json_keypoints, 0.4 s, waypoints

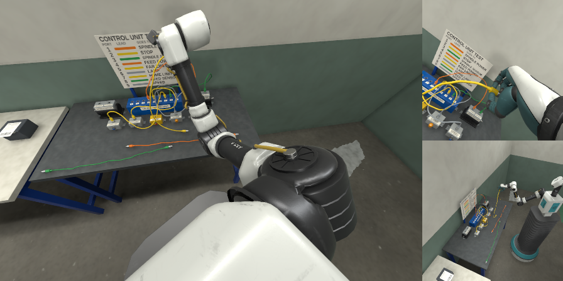R 592 -333 475, 47 -13 -87, 82 -31 48, 2, tips 18 34 106, 19 58 107, 6 45 63, -10 43 56, -22 42 51. Base. Head -39 55. Camera 49 -49 730, 44 -36 -82, -63 -77 0
{"arm": {"points": [535.9, -317.1, 579.5, 582.8, -329.5, 469.2, 601.0, -336.4, 480.0], "thumb": [18.1, 34.1, 105.9], "index": [18.8, 57.9, 107.2], "middle": [6.0, 45.1, 63.0], "ring": [-10.1, 42.6, 55.8], "little": [-22.1, 41.5, 50.8]}, "base": [0.0, 0.0, 0.000], "head": [-0.686, 0.959]}

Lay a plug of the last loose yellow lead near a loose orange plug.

{"arm": {"points": [497.3, -402.5, 473.4, 528.5, -411.8, 357.5, 545.7, -419.3, 364.4], "thumb": [21.5, 55.5, 95.3], "index": [23.7, 36.1, 88.4], "middle": [6.0, 44.3, 62.6], "ring": [-10.5, 42.1, 56.4], "little": [-21.7, 41.5, 50.7]}, "base": [0.0, 0.1, 0.000]}
